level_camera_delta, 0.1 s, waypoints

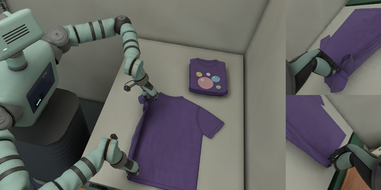R -53 962 363, -17 98 4, 95 18 -25, 0, tips 13 40 102, 21 47 105, 3 46 104. L 23 902 676, -18 98 5, -95 -18 24, 0, tips 12 -36 102, 14 -47 104, 4 -46 103. Base. Camera 1018, 0 79 62, 100 0 0

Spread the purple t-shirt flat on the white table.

R506499498501500503500t503519490i496483492m501493497 L512499497500500503500t504479489i503516493m500506497 B500499500
